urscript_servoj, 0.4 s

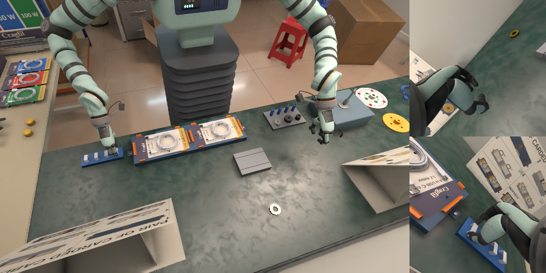R joints -16 61 -18 109 37 -42 48, 323 -408 30, 0 0 -100, 100 -1 0, 9, tips 13 23 104, 13 54 105, 6 36 59. L joints 28 52 -36 95 52 -67 60, 517 303 107, 0 0 -100, -100 0 0, 12, tips 14 -22 91, 14 -57 92, 5 -37 62. Torso joints 340. Base. Camera 832 -222 723, -56 18 -81, 28 96 2
servoj([-0.2759, 1.0591, -0.3093, 1.9054, 0.6519, -0.7363, 0.8417]) # right
rq_move(227) # right
set_thumb([0.013, 0.023, 0.104]) # right
set_index([0.013, 0.054, 0.105]) # right
set_middle([0.006, 0.036, 0.059]) # right
servoj([0.4939, 0.9035, -0.6367, 1.6505, 0.9034, -1.1658, 1.0385]) # left
rq_move(216) # left
set_thumb([0.014, -0.022, 0.091]) # left
set_index([0.014, -0.057, 0.092]) # left
set_middle([0.005, -0.037, 0.062]) # left
set_torso([0.340])
set_base([0.000, 0.000, 0.0000])

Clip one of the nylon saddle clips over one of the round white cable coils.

servoj([-0.2793, 1.0654, -0.3047, 1.9150, 0.6568, -0.7426, 0.8468]) # right
rq_move(255) # right
set_thumb([0.015, 0.041, 0.098]) # right
set_index([0.016, 0.035, 0.098]) # right
set_middle([0.006, 0.036, 0.055]) # right
set_thumb([0.015, -0.022, 0.090]) # left
set_base([0.000, 0.000, -0.0001])
